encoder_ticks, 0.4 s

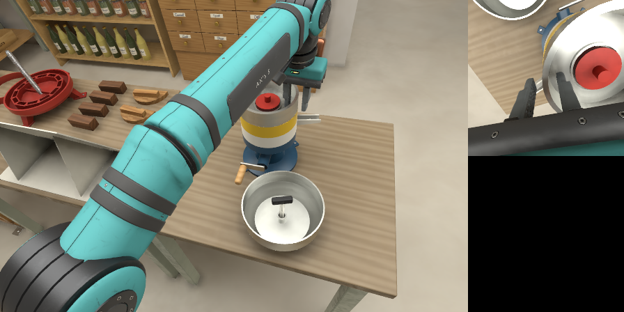R joints 24 23 65 0 92 -9, 817 -340 241, 0 0 -100, 25 97 0, 31. Camera 274 -343 721, 60 20 -78, 18 -98 -12
2324,2314,2785,2050,3089,1940,31

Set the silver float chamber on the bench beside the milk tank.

2324,2315,2783,2050,3091,1939,0
